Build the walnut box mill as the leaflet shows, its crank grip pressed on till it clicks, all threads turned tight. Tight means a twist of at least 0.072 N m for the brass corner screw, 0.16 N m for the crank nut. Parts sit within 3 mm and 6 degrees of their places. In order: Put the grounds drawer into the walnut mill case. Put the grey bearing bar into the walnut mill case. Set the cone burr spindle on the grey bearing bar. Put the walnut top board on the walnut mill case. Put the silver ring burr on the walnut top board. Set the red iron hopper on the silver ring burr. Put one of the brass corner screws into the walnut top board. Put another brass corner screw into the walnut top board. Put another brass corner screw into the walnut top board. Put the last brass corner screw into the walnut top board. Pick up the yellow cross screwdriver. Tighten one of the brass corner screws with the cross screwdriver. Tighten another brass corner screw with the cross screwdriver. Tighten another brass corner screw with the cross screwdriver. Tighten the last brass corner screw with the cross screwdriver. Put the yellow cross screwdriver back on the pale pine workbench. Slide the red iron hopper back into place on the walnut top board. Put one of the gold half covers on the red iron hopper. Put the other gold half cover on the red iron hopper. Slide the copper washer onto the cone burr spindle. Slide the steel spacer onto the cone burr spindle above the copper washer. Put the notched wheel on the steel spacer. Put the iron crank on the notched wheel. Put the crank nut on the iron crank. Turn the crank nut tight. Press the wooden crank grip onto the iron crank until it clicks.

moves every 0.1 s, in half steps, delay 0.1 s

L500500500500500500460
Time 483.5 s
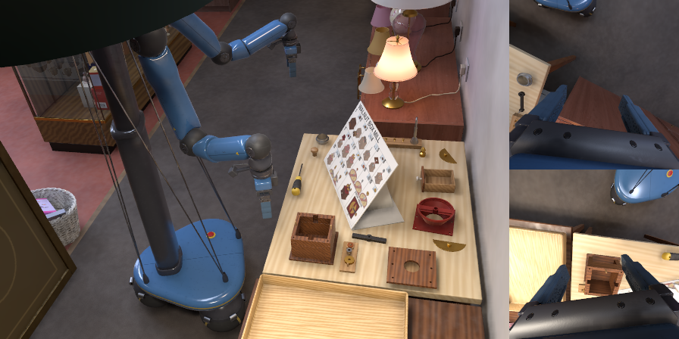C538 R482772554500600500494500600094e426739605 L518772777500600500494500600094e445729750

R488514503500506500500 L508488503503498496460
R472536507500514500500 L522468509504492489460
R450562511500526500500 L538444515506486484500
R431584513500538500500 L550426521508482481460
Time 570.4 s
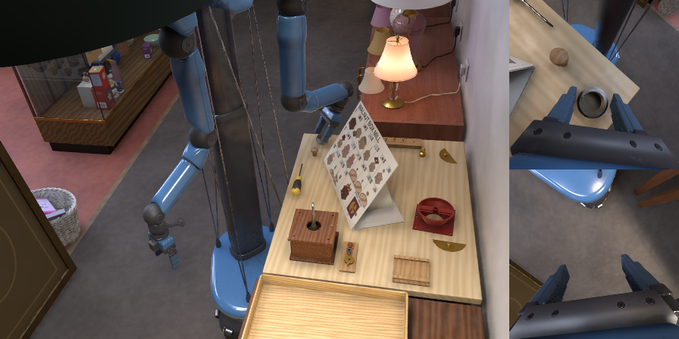C538 R385848575500600500570500428094e432744620 L542820710453587484468500595049e514744668

L500500500500500500460
L500500500500500500490
L500502500500500500490
L500502500500500500490
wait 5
L508494506502500500500
L517484513502500498500
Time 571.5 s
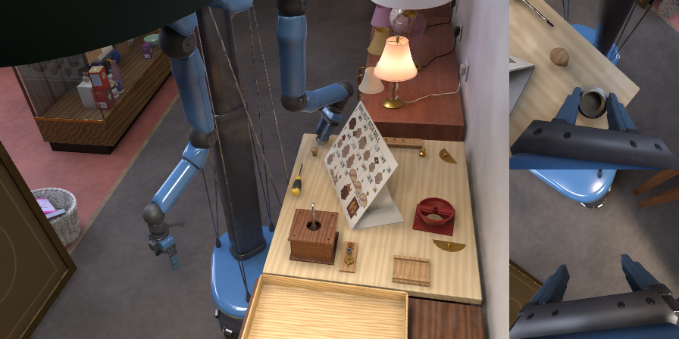C538 R385848575500600500570500428094e432744620 L542819710453587484468500595047e515744668

L537478522504500494500
L559476527508498492500
L583472526510498490500
L599468523513498487500
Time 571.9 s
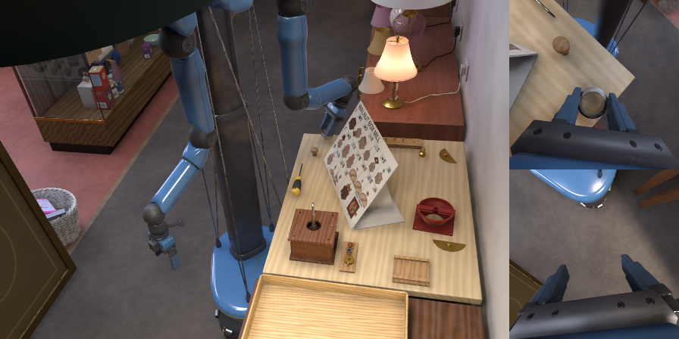C538 R385848575500600500570500428094e432744620 L552814715457589488467497594047e520744673

L606466511513496485500
L606464499511496484500
L605462487511498484500
L603462477509498484500
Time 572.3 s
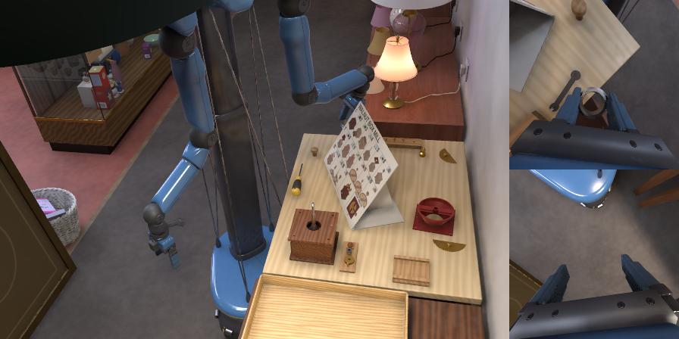C538 R385848575500600500570500428094e432744620 L576806717467594496465492593047e528744678

L600462467507496484500
L596462459505496484500
L590462450503498484500
L587462444501498484500
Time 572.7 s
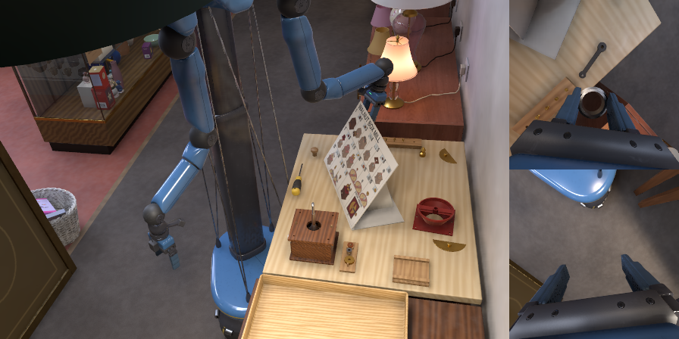C538 R385848575500600500570500428094e432744620 L597798709478598500462491592047e537742679

L581460436501496484500
L575460430499496486500
L570460423497498486500
L566460419497498486500
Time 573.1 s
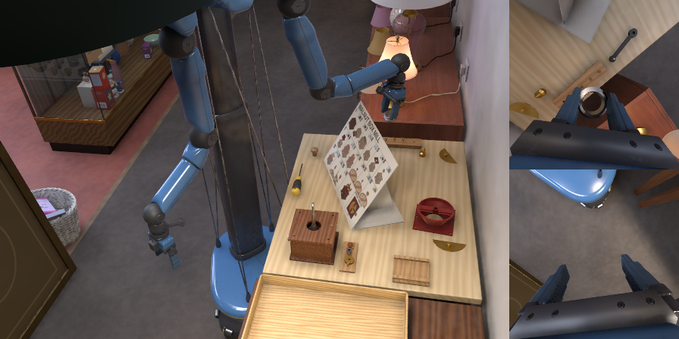C538 R385848575500600500570500428094e432744620 L615789694489599500459495591047e545740677

L558460415497498488500
L550460408495498488500
L545460406493498488500
L539460404492498490500
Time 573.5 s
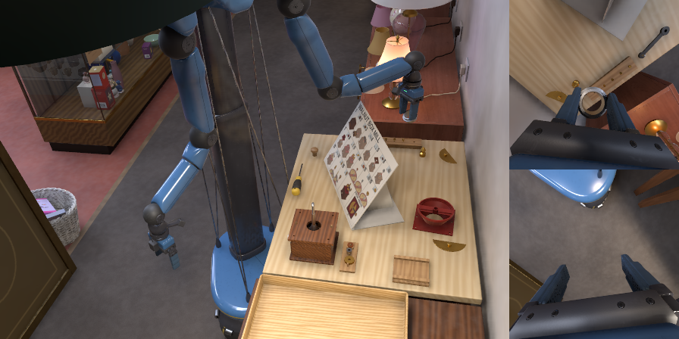C538 R385848575500600500570500428094e432744620 L628780674499600497457502590047e551738673

L533460399490500492500
L525462399490500492500
L517462397490498494500
L511462396490498494500
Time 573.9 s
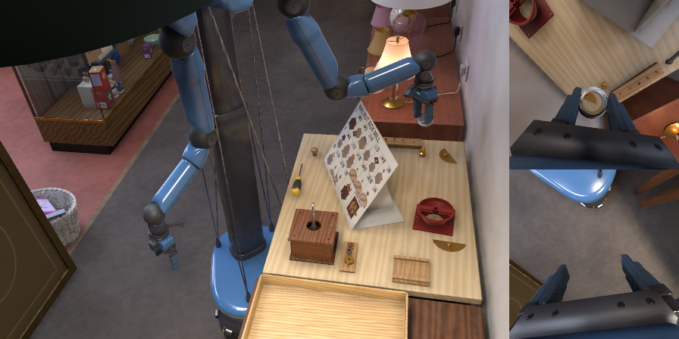C538 R385848575500600500570500428094e432744620 L634771652505599491457510590047e556736667

L505462394488500493500
L497462394488500495500
L491462395488500497500
L485464395488500499500
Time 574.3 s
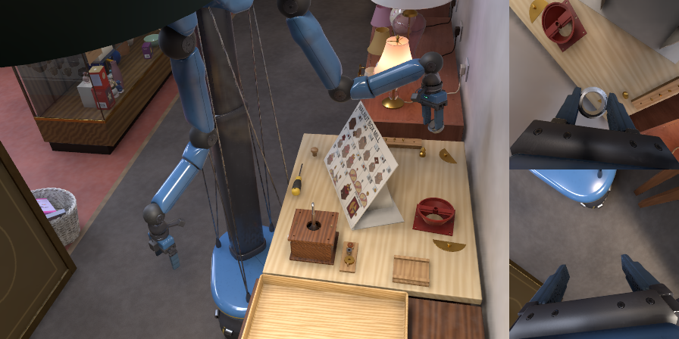C538 R385848575500600500570500428094e432744620 L635763628509598483457519588047e559734660

L479464397488500499500
L471466396488500499500
L465466398488502501500
L459466400488502503500
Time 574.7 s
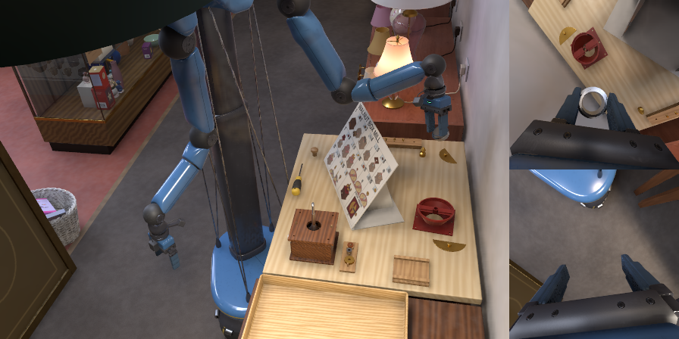C538 R385848575500600500570500428094e432744620 L630755605509596475457527586047e559732652

L453468404488500503500
L446468405488502503500
L442470409488502505500
L436470413488502507500
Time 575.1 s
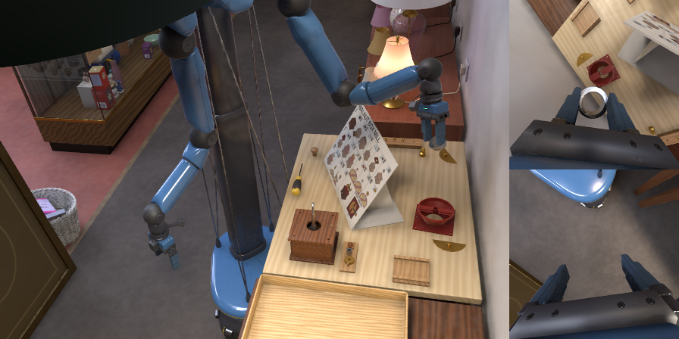C538 R385848575500600500570500428094e432744620 L619748584506594466457533584047e558731644

L430472417490502508500
L426474420492502510500
L420476424492502510500
L415478428492502510500
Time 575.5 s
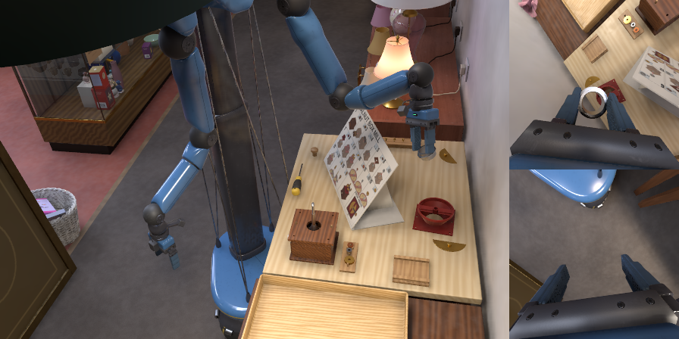C538 R385848575500600500570500428094e432744620 L603742565500592460456536582047e554729637

L411480434491504512500
L407482439493504514500
L403486445495504514500
L400490449495504514500
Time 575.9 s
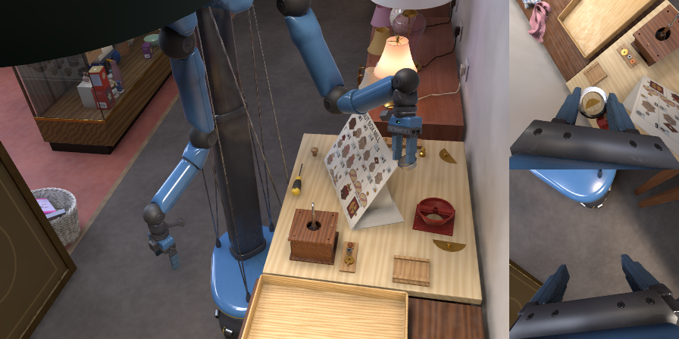C538 R385848575500600500570500428094e432744620 L583738551490589455454536581047e548729631

L396494457497502516500
L392498465499502516500
L391502473501504516500
L389510483503504518500
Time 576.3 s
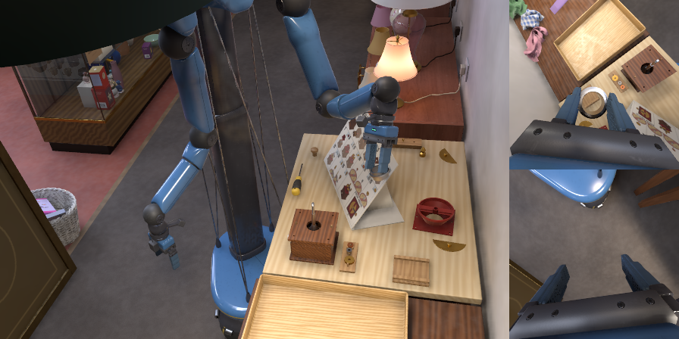C538 R385848575500600500570500428094e432744620 L559737541480587455452532582047e541730628

L390520495505504518500
L392530505507504518500
L399542517511502517500
L408552532513502515500
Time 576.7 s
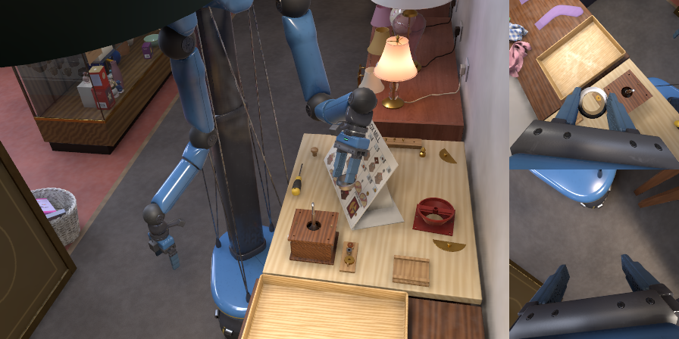C538 R385848575500600500570500428094e432744620 L535742541467585460451521584047e532733631

L424566546515500513500
L441576555517500511500
L461584556518500509500
L478590549514500507500
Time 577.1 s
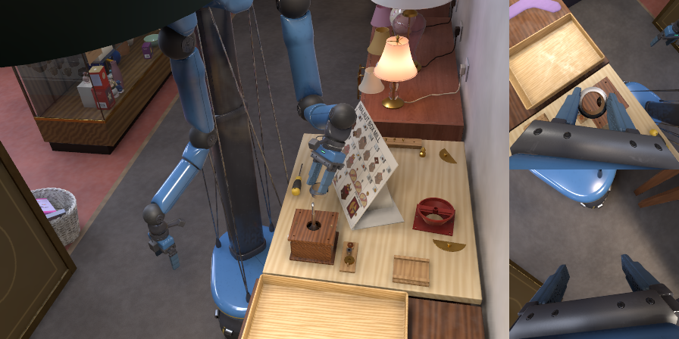C538 R385848575500600500570500428094e432744620 L520757551459586470449506586047e527738642

L491600528
L498606508502500500500
L500598500
L502588500
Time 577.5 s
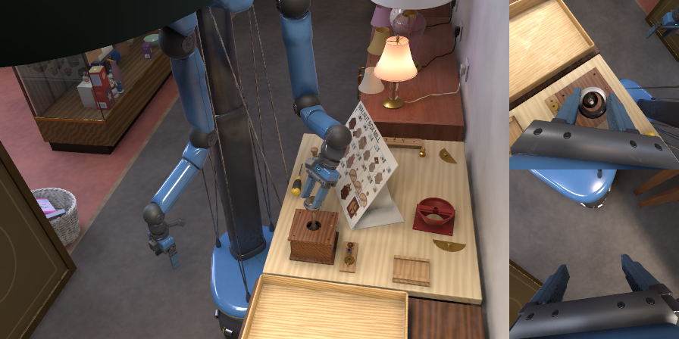C538 R385848575500600500570500428094e432744620 L517780556457587475449500586047e525741648

L502564500
L502538502
L502516502
hold
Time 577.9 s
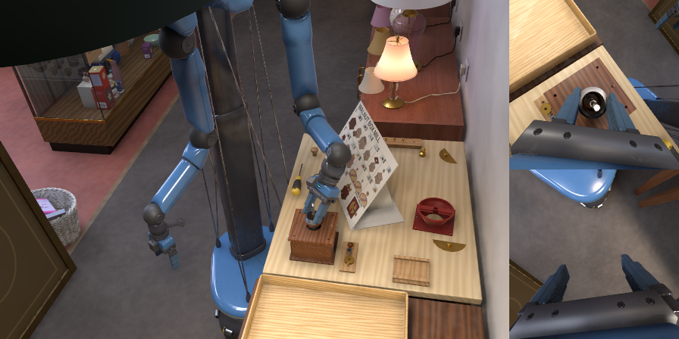C538 R385848575500600500570500428094e432744620 L518792556457587475449500586047e525741649

hold
hold
hold
L498500500
L498498498
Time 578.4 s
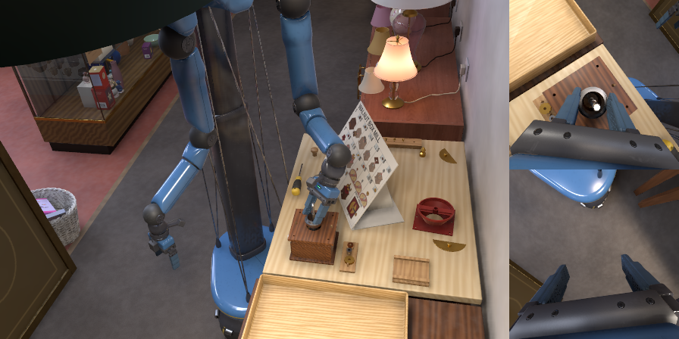C538 R385848575500600500570500428094e432744620 L518792556457587475449500586047e525741649

hold
L500500500
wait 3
L500504500500500498500
L500508500
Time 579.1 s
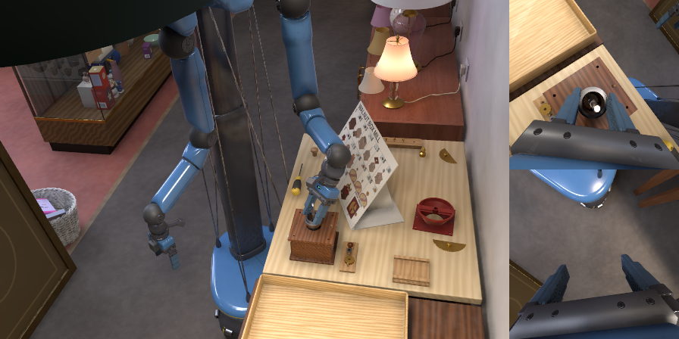C538 R385848575500600500570500428094e432744620 L517792556458587475449501586047e525741649

L500510500
L500510502
L500512502
L500512500
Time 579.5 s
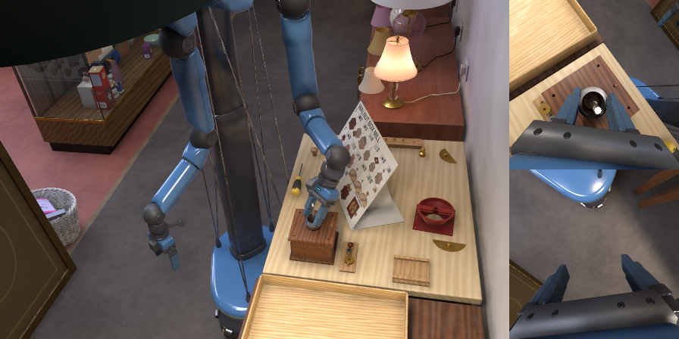C538 R385848575500600500570500428094e432744620 L517794556458587475449501586047e525741649

L500510500
L500510500
L500512502
L500512500
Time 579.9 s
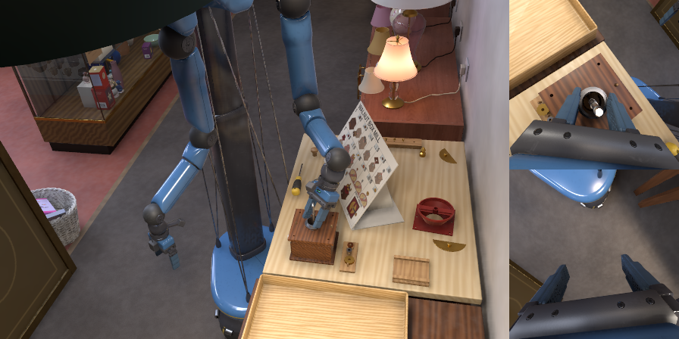C538 R385848575500600500570500428094e432744620 L517797556458587475449501586047e525741649

L500510500
hold
hold
L500502500500500500510
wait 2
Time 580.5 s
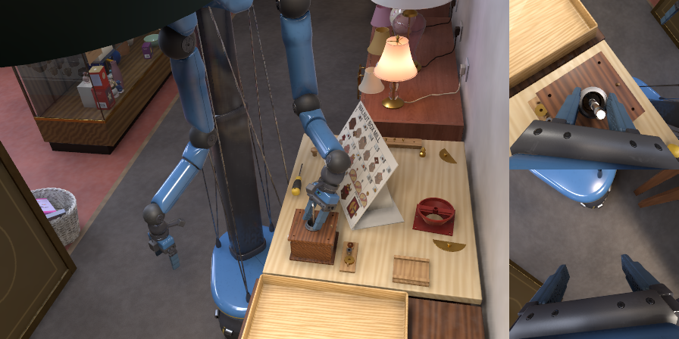C538 R385848575500600500570500428094e432744620 L517798556458587475449500586047e525741648

hold
hold
hold
L500494500
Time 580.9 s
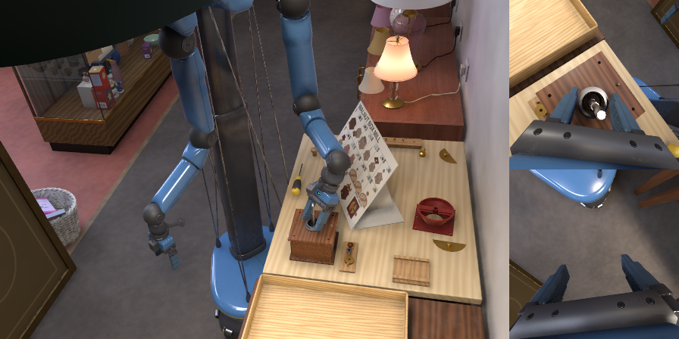C538 R385848575500600500570500428094e432744620 L517798556458587475449501586057e525741648

L500480500
L500464500
L500446500
L500428500
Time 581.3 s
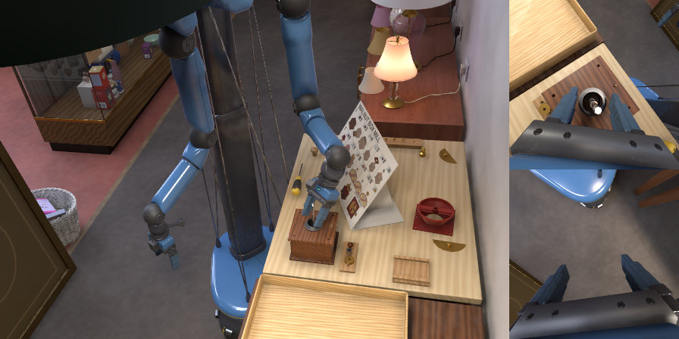C538 R385848575500600500570500428094e432744620 L518790556458587475449501586057e525741649

L498408500
L506404490500502498473
L521412471498506494500
L542426456494510490500
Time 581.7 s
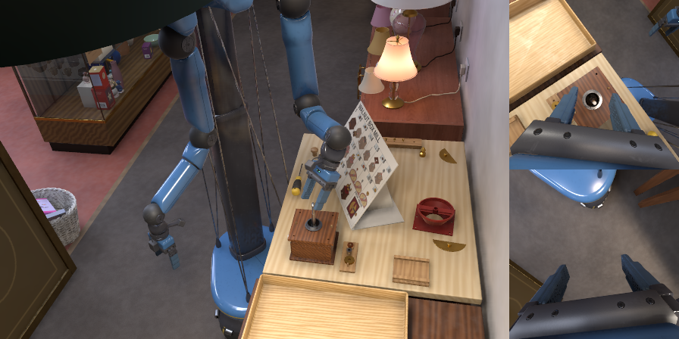C538 R385848575500600500570500428094e432744620 L520770553460588475451503587057e526739643

L563442447493512488500
L581454446493512484500
L588460450491512480500
L592464456491514480500
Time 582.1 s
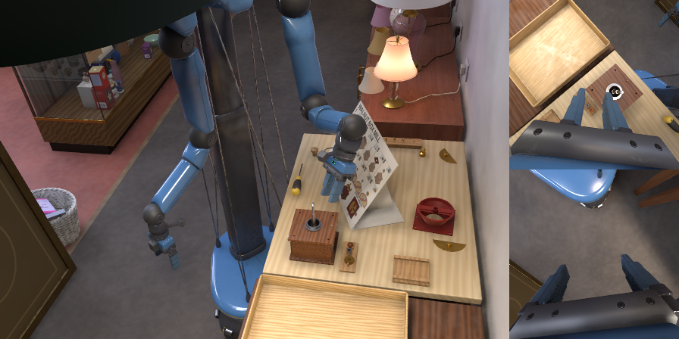C538 R385848575500600500570500428094e432744620 L536758541468591473460513591030e533732630

L596466463493514480500
L600470469493512478500
L601474475495512478500
L605476481497512478500
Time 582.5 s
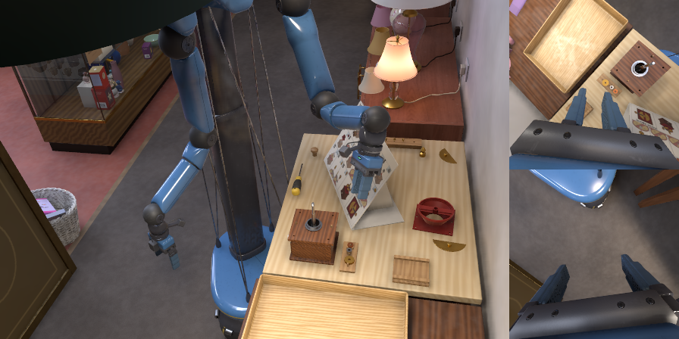C538 R385848575500600500570500428094e432744620 L558752534480594471473523593030e541725621

L607476487497512478500
L608480493497514478500
L608484501499514478500
L608490509503514478500
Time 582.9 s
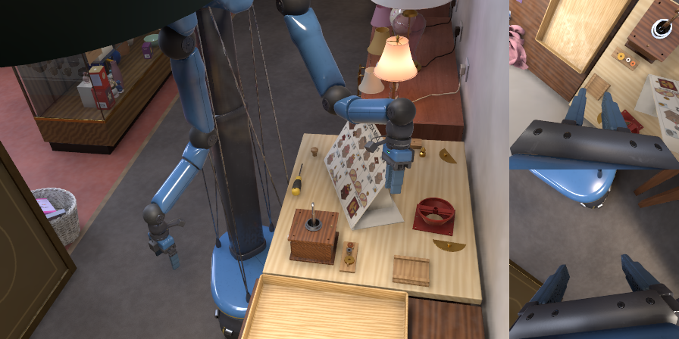C538 R385848575500600500570500428094e432744620 L582747533492595471487528595030e550717616

L609494513503514478500
L607500521505514478500
L605506527507514478500
L602514535507514478500
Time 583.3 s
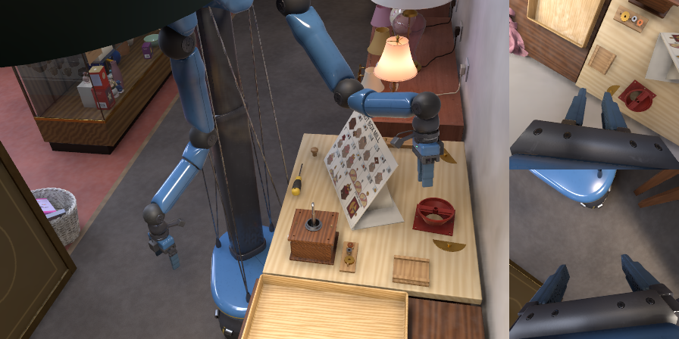C538 R385848575500600500570500428094e432744620 L606747537505597476502524597030e559711615

L598524541509516480500
L592536548511516481500
L584546552511516483500
L571558555511514484500
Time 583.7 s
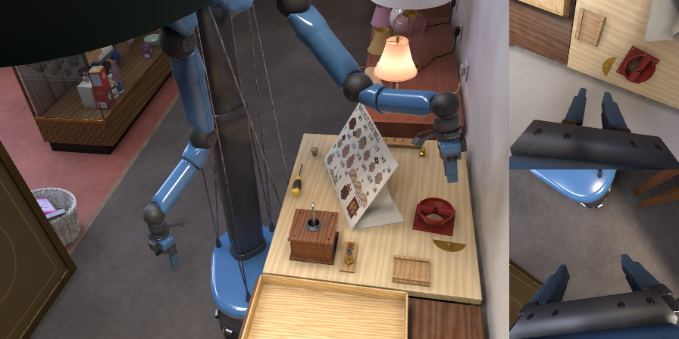C538 R385848575500600500570500428094e432744620 L626754547516597482517516597030e566709618

L559568557511514484500
L543578558511514486500
L527586555510512490500
L513590553508510492500
